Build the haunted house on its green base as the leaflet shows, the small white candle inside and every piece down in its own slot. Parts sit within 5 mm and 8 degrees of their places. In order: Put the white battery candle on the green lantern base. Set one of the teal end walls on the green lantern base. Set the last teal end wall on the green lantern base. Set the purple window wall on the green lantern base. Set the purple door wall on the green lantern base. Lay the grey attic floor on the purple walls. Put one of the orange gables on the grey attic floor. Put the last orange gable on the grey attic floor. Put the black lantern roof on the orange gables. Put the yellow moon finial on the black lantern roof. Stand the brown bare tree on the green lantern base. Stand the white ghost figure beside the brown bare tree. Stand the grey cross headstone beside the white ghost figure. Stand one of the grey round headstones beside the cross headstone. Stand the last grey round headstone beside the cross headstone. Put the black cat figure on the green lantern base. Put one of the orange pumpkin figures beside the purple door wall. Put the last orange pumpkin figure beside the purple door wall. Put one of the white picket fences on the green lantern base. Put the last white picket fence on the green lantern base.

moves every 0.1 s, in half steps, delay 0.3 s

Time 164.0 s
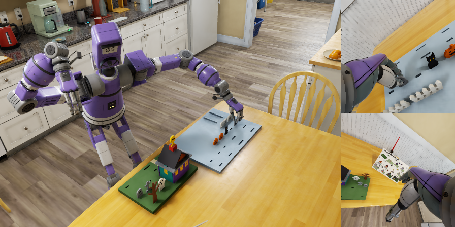C533 R397654508500600500543500410096t515488623i521606624m504606625r487607622e333658525 L587765623506600495422508562001t515460625i524444626m506444626r490460563e514688683

L500492500
L500482500
L496466496499500499500r500499498
L487450491
L469444477
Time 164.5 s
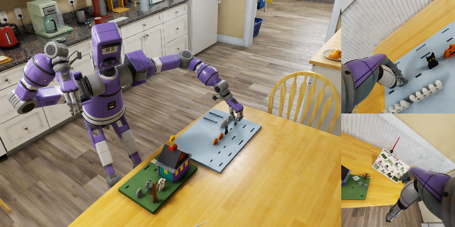C533 R398654508500600500543500410096t515488623i521606624m504606625r487607622e333658525 L587765623506600495422507563001t515460625i523444626m506444626r490459558e514688684

L447450460r500499499
L428458445
L417466437
L412472436
L409478433
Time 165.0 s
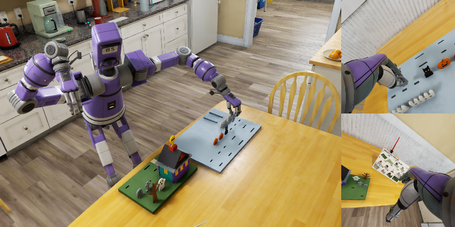C533 R397654508500600500543500410096t515488623i521606624m504606625r487607622e333658525 L581753618507600495422509562001t515460625i523444626m506444626r490457556e511684688

L409482433
L409484433
L408486435
L407488433
L410490436
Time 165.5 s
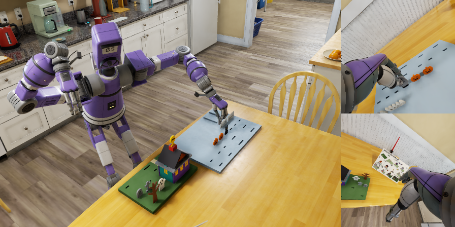C533 R397654508500600500543500410096t515488623i521606624m504606625r487607622e333658525 L558745601507600495422509562001t515460625i523444626m506444626r490457556e511683688

L407490436
L404490436e529528427
L407492436e529526418
L407492436
L403494438
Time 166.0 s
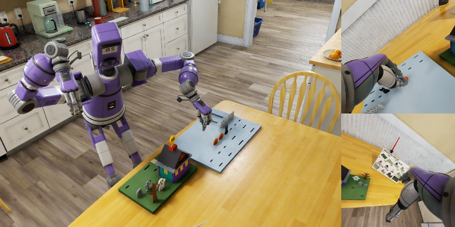C533 R397654508500600500543500410096t515488623i521606624m504606625r487607622e333658525 L535742585507600495422509562001t515460625i523444626m506444626r490457556e517689677

L404490439
L403492440e502528377
L403494440e490522372
L404494442e479520372
L401494439e468516370
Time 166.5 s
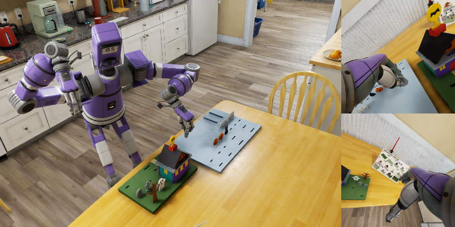C533 R398654508500600500543500410096t515488623i521606624m504606625r487607622e333658525 L507739566507600494422509562001t515460625i523444626m506444626r490457556e523698650

L401498436e461494371
L408498435t501485495e455468380
L408502432e445450382
L416508426e442442395
L427514417e434446407
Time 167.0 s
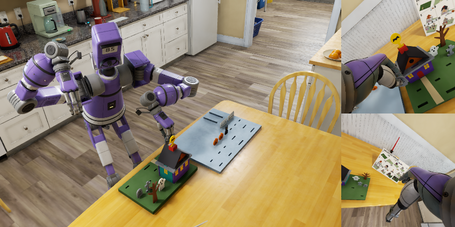C533 R398654508500600500543500410096t515488623i521606624m504606625r487607622e333658525 L484738552507600495422509562001t515460625i523444626m506444626r490457556e517701616

L447522407e437470426
L468534402
L488546410
L502554423497502500500
L509558443
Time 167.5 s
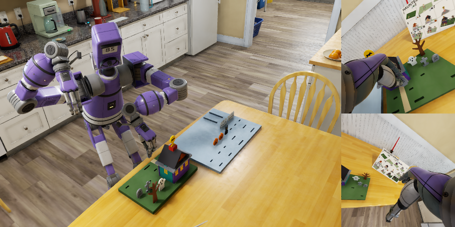C533 R397654508500600500543500410096t515488623i521606624m504606625r487607622e333658525 L461741529507600495422509562001t515460625i523444626m506444626r490457556e500689589

L510556466
L508548486
L506536497
L503522500
hold
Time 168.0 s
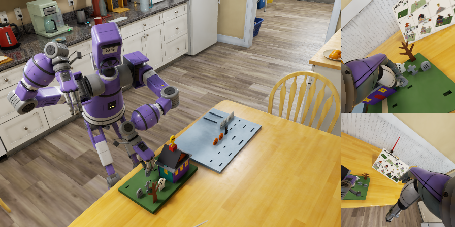C533 R397654508500600500543500410096t515488623i521606624m504606625r487607622e333658525 L460755510507600495423509563001t515460625i523444626m506444626r490457556e491697581

hold
L500502500
hold
hold
hold
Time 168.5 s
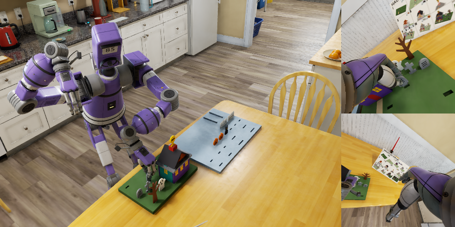C533 R397654508500600500543500410096t515488623i521606624m504606625r487607622e333658525 L461759510507600494423509563001t515460625i523444626m506444626r490457556e490700582

L500500500500500503500
L500502503500502506500
L500506503499504507500
L499510501
L500510500
L500510500
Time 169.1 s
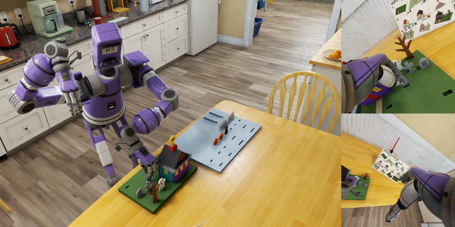C533 R397654508500600500543500410096t515488623i521606624m504606625r487607622e333658525 L461760510505600494423508563001t515460625i523444626m506444626r490457556e491700582

L500512500
L500512500
L500512500
L500508500
hold
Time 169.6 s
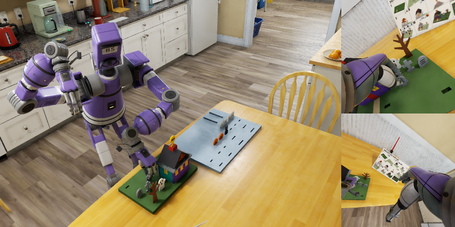C533 R397654508500600500543500410096t515488623i521606624m504606625r487607622e333658525 L461762510503600493423507564001t515460625i523444626m506444625r490457556e492702583

hold
Lt500491497i499504498m500504498
L500500500t500499500i500501500m500501500
L500498500t500501500i500499500m500499500
L500496500t500501500i500499500m500498500
L500488500t500502500i500498500m500498500
L500476500t500502500i500497500m500497500
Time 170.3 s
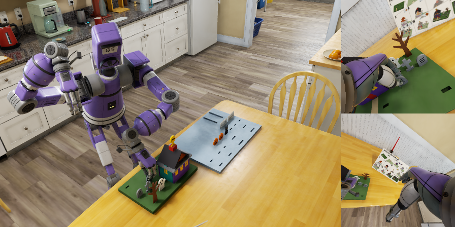C533 R397654508500600500543500410096t515488623i521606624m504606625r487607622e333658525 L461764510503600493423507564002t515461625i523443626m506444626r490457556e491703583

L501456501t500509499i500493500m500493500r500501503
L503438503t500509499i500493500m500493500r500502506
L507418510r500503507e516454504
L509406519501500499500r500501505e522444509
L518404533r500500504e532446518
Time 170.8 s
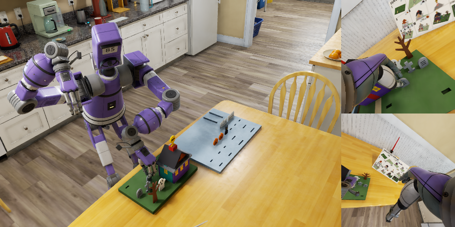C533 R397654508500600500543500410096t515488623i521606624m504606625r487607622e333658525 L461760510503600493423507564008t514464625i523440626m506441626r490457556e492700584

L529412548t501500500r500500503e541452532
L539424563i500501500e552460547
L548438572e556466560
L557460580e557480571
L564470584501498499500e557482582
